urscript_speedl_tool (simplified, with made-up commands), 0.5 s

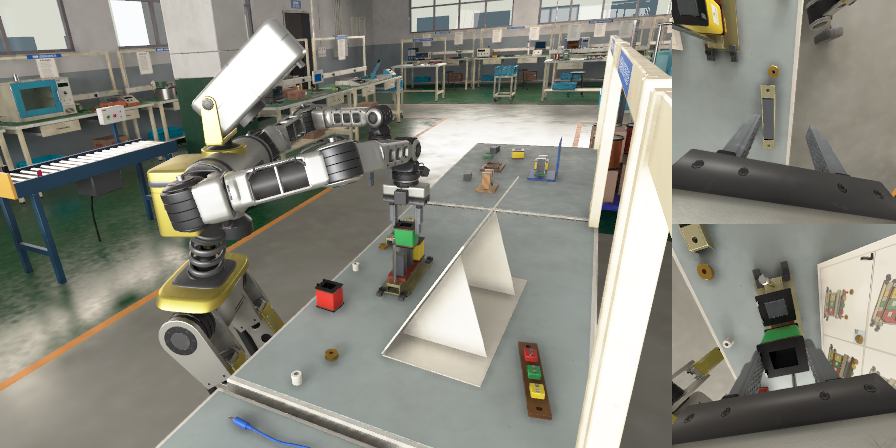R 157 465 1108, 0 100 0, 88 0 -47, 54. L 116 420 1365, 0 100 0, -78 0 62, 64. Base. Camera 612, -2 37 93, 100 6 0

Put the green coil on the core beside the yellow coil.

right: speedl(in_tool([-0.001, -0.001, 0.022, 0.01, 0.02, 0.00]), a=5)
right: rq_move(153)
left: speedl(in_tool([0.000, 0.000, 0.000, 0.00, 0.00, 0.00]), a=5)
left: rq_move(106)
set_base([0.000, 0.000, 0.000])
